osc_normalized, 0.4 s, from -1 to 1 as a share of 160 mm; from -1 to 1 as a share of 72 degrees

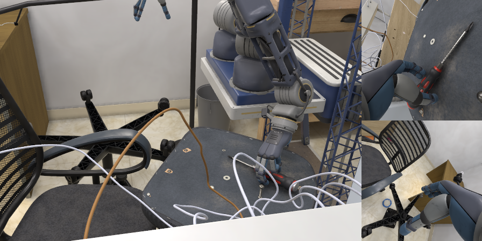R 521 7 951, 0 0 -100, 100 0 0, 81, tips 13 -10 103, 18 89 104, 3 90 105, -11 90 102. L 286 523 679, -13 18 -97, -83 -56 0, 49, tips 13 -8 105, 20 -70 105, 6 -70 106, -8 -33 55. Camera 651 1224 1289, -16 -84 -51, -98 18 1

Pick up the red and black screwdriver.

[0.000, 0.000, 0.000, 0.000, 0.000, 0.000, -1.00, 0.000, 0.000, 0.000, 0.000, 0.000, 0.000, 0.000, 0.000, 0.000, 0.000, 0.000, 0.000, -0.038, 0.054, 0.106, -0.141, -0.108, 0.009, -0.37, -0.001, 0.019, 0.000, 0.000, -0.020, 0.000, 0.000, -0.017, 0.000, 0.000, 0.000, 0.000]
